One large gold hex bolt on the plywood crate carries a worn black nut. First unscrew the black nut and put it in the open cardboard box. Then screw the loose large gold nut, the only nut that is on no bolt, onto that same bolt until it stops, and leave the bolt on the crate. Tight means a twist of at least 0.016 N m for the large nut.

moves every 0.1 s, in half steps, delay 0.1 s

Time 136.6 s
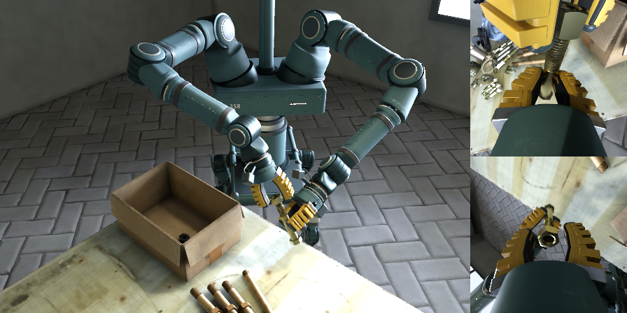C534 R520687470541586470412546512046e434618531 L528704465433541438457547577016e616638541

hold
hold
hold
hold
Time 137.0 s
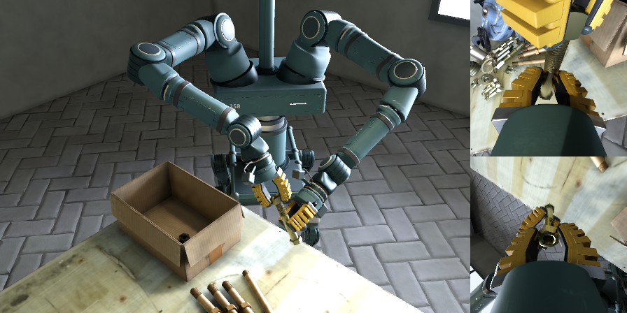C534 R520686470541586470412546512028e434618531 L528704465433541438457547577016e616638541

R500500500502506498500
R500500500519540486500
R500500500537576473500
R500500500544594469500e500504500
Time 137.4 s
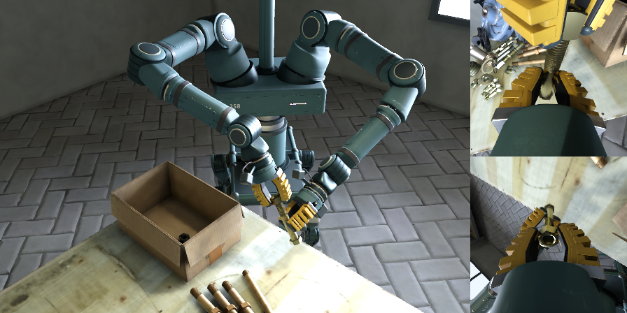C534 R520686470541586470416548525028e434618531 L528704465433541438457547577016e616638541

R500500500546596469500
R500500500546596467500
R500500500544596467500e500502500
R500500500546596467500
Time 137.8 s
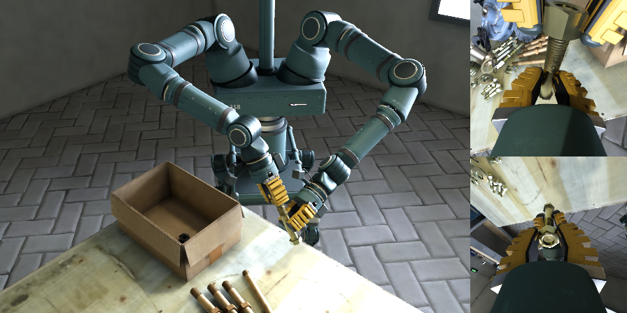C534 R520687470540587471469543585028e434618531 L528704465433541438457546577016e616638540

R500500500546596467500e498510500
R500500500546596469500
R500502502546596469500
R500502500546596467500
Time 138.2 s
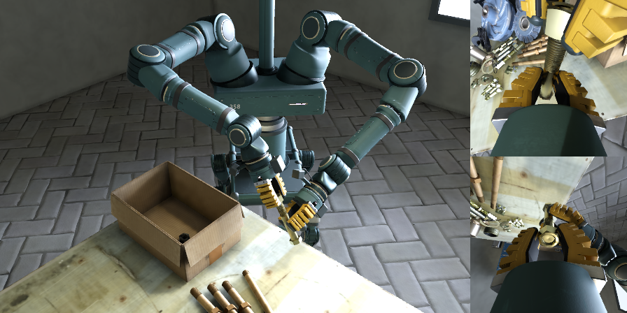C534 R520686470541587471544510589028e434619531 L528703465433541438457547577016e616638541

R500500500546598467500e498504502
R500500500544598469500
R500500500544596469500e498510500
R500498500544594467500
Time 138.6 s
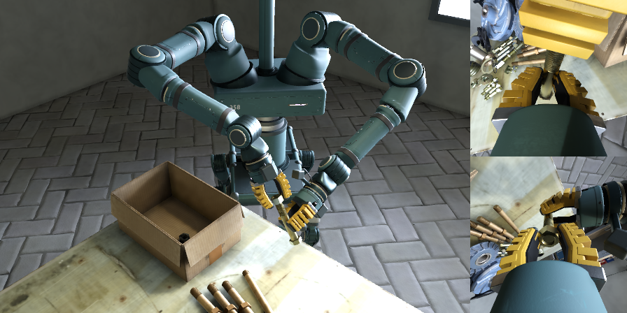C534 R520687470540587470589470534028e434620531 L528704465433541438457547577016e616638540

R500500500544594467500
R500502500546596467500
R502500500546596467500
R500500500546598467500
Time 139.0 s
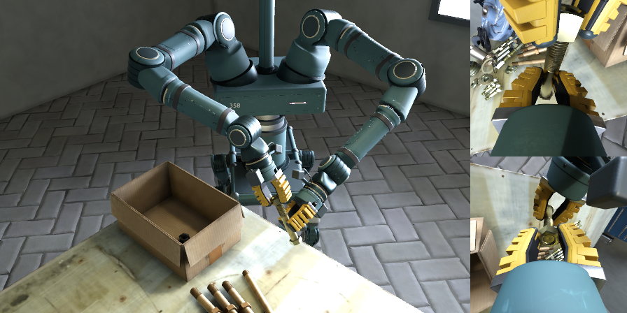C534 R520687470541586470575450457028e434621531 L528704465433541438457547577016e616638540

R500500500543590470518e498510502
R500500500527556481500
hold
R500496500500502498500
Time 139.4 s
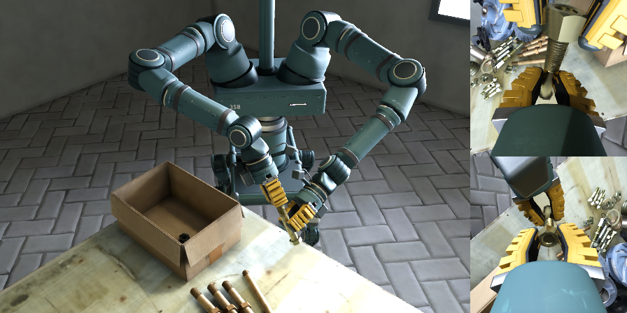C534 R520687470540587471525459412032e433623532 L528704465433541438457546577016e616638540

R500500500498494502500
R500500500481460514500
R500500500463424527500
R502500502456408531500
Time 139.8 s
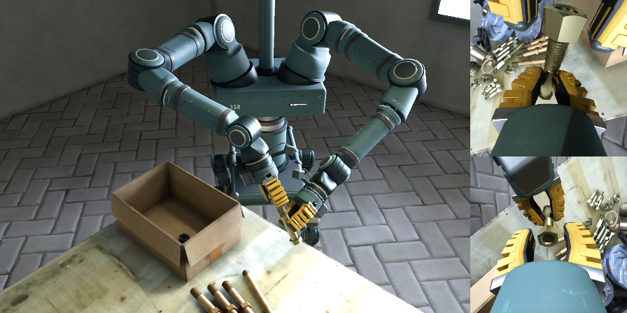C534 R520687470541586470536455418046e433622532 L528704465433541438457547577016e616638541

R500500500456404531500e500500500
R500500500456404533500
R500500500454402533500
R502500502454402533500
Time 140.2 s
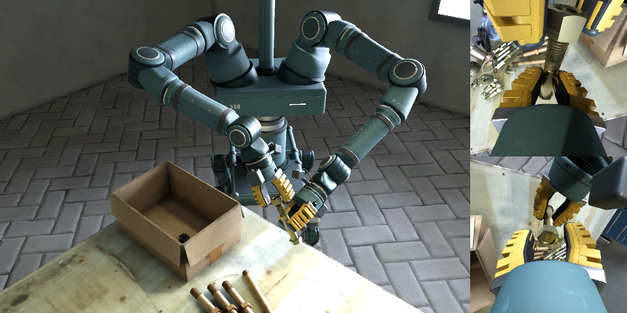C534 R520687470540587471586453479046e434621531 L528704465433541438457547577016e616638541

R500498500454404533500e498500502
R498498500454404531500
R498500500454404531500
R500500500454402533500
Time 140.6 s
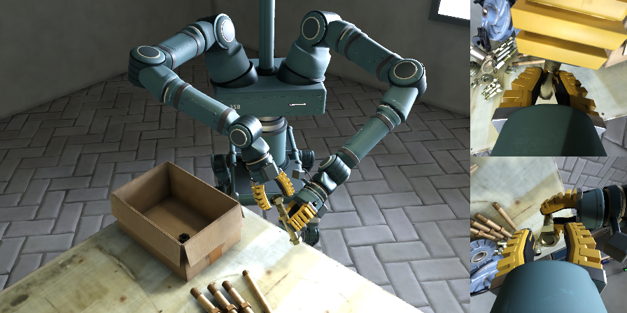C534 R520687470540587470581481556046e434620531 L528704465433541438457547577016e616638541

R502500502456404533500
R500500500456404531500e500502500
R500500500454404531500
R500500500454406531500
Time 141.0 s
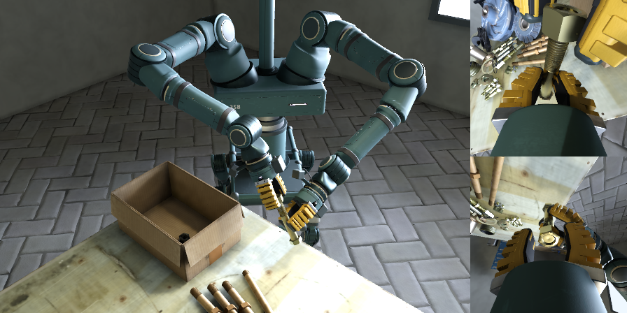C534 R520687470541587471521522595046e434619531 L528704465433541438457547577016e616638540

R500500500454404533500
R500500500454404533500e500500500
R500500500454404533500
R500500502456406531500
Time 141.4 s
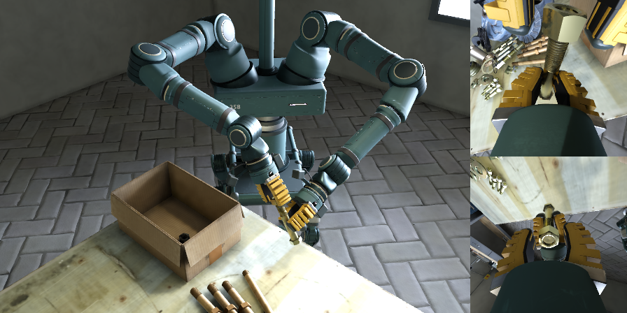C534 R520687470541586470448549570046e435618531 L528704465433541438457547577016e616638540

R500498500459410530500e500500500
R500498500473444519500
R500500500490482506500
R500500500498496502500
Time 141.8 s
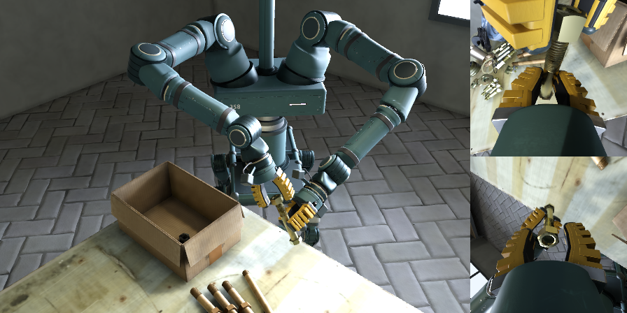C534 R520687470541586470412546514046e435618531 L528704465433541438457547577016e616638541

hold
hold
R500500502500502500476
hold
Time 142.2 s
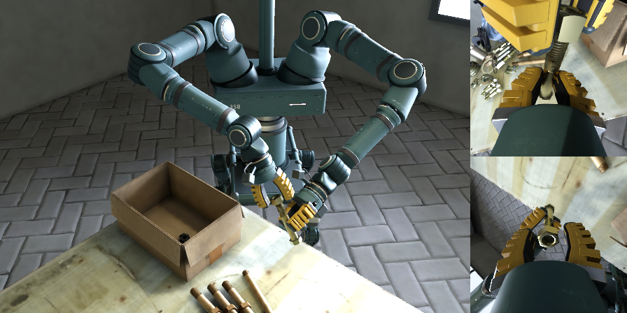C534 R520687470541586470412546512046e435618531 L528704465433541438457547577016e616638541

R500500500500500500500
hold
hold
hold
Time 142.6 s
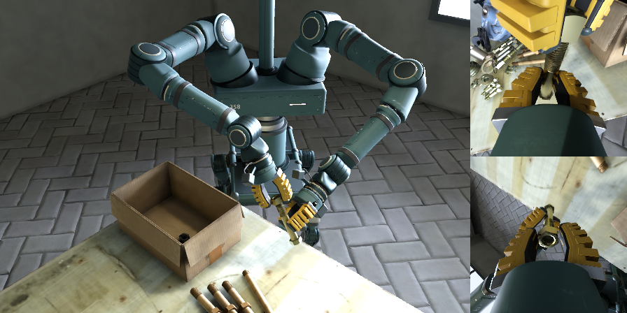C534 R520687470541586470412546512029e435618531 L528704465433541438457547577016e616638541

hold
hold
R500500500504506499500
R500500500519540486500
